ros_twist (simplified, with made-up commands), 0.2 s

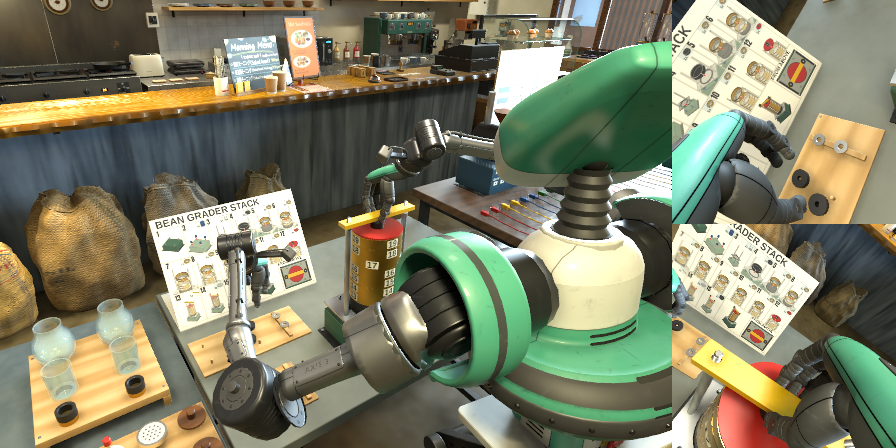R 484 82 351, -3 9 -100, 97 24 -1, 22, tips 15 29 124, 20 66 125, 4 66 125, -12 64 121, -27 61 109. L 548 352 155, 0 1 -100, -91 41 0, 37, tips 15 -21 125, 24 -73 126, 6 -73 125, -10 -40 66, -21 -39 59. Base. Camera -316 529 790, 82 -35 -45, -39 -92 1

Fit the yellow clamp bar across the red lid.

right_twist: {linear: {x: 0.000, y: -0.001, z: 0.008}, angular: {x: 0.00, y: 0.00, z: 0.00}}
right_gripper: {position: 0.007}
right_thumb: {thumb_x: 0.000, thumb_y: 0.000, thumb_z: 0.000}
right_index: {index_x: 0.000, index_y: 0.000, index_z: 0.000}
right_middle: {middle_x: 0.000, middle_y: 0.000, middle_z: 0.000}
right_ring: {ring_x: -0.002, ring_y: 0.008, ring_z: 0.002}
right_little: {little_x: 0.000, little_y: 0.000, little_z: 0.000}
left_twist: {linear: {x: 0.000, y: 0.000, z: 0.000}, angular: {x: 0.00, y: 0.00, z: 0.00}}
left_gripper: {position: 0.036}
left_thumb: {thumb_x: 0.000, thumb_y: 0.000, thumb_z: 0.000}
left_index: {index_x: 0.000, index_y: 0.000, index_z: 0.000}
left_middle: {middle_x: 0.000, middle_y: 0.000, middle_z: 0.000}
left_ring: {ring_x: 0.000, ring_y: 0.000, ring_z: 0.000}
left_little: {little_x: 0.000, little_y: 0.000, little_z: 0.000}
cmd_vel: {linear: {x: 0.000, y: 0.000}, angular: {z: 0.00}}
